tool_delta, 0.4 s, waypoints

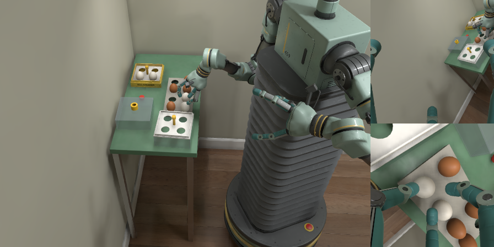R -8 1125 1285, -45 89 -2, -35 -15 92, 42, tips 0 -29 146, 25 15 146, -25 14 147. L 218 734 783, -76 21 61, 64 17 75, 142, tips 0 82 147, 71 -41 147, -71 -41 147. Base. Camera 1217, -1 71 70, 100 1 0

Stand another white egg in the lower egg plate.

R483490542500500500501t500501500i500500500m500500500 L500500501500500500500 B500500500
